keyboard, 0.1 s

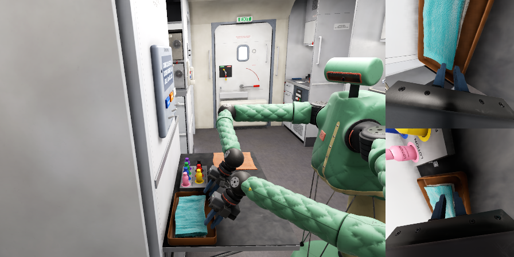R 41 634 978, -57 82 2, 82 57 -3, 19. L 34 634 763, -57 82 2, 82 57 -3, 19. Base. Camera 694, -2 31 95, 100 5 0

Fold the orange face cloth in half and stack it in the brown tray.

R> d6 r6 l1 L> d6 r6 l1
